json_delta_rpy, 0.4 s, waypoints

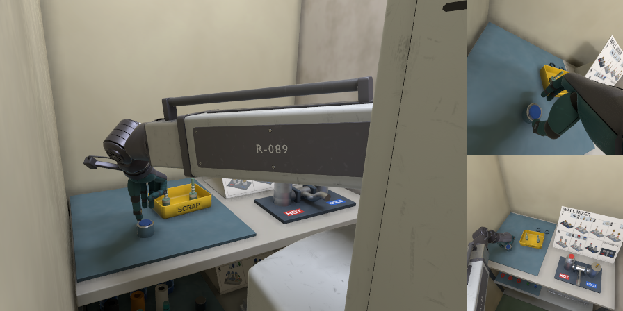R 611 255 78, 1 0 -100, 89 -46 0, 49, tips 15 15 122, 24 79 123, 7 80 122, -8 32 79, -18 32 71. Base. Camera -147 353 433, 88 -39 -28, -40 -92 2

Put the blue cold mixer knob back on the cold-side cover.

{"arm": {"position": {"x": 0.0, "y": 0.0, "z": -40.9}, "grip": 0.47, "thumb": {"thumb_x": 0.0, "thumb_y": 2.4, "thumb_z": 0.5}, "index": {"index_x": 0.0, "index_y": -3.0, "index_z": 0.0}, "middle": {"middle_x": 0.0, "middle_y": -2.8, "middle_z": 0.0}, "ring": {"ring_x": 0.0, "ring_y": -0.3, "ring_z": -1.0}, "little": {"little_x": 0.0, "little_y": 0.5, "little_z": -0.5}}}
